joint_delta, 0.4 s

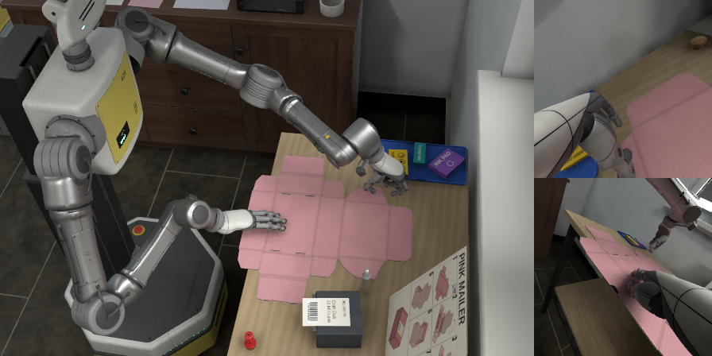R joints 10 37 -59 130 -4 -67 46, 442 -85 715, 12 7 -99, 87 47 14, 36, tips 31 107 98, 29 153 106, 5 165 110, -19 154 108. L joints 63 14 -51 53 34 -74 55, 811 68 784, -18 -2 -98, -97 -14 18, 26, tips 15 -22 122, 17 -80 123, 6 -47 80, -11 -44 72. Torso joints 665. Base. Camera 806 -1146 2259, -17 63 -76, 98 19 -6

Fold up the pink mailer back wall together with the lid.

R509496496489522480498514t495482518i500501499m500489511r500500500 L486498497492492515504499t500500500i500500500m500500499r500501500 B500500500
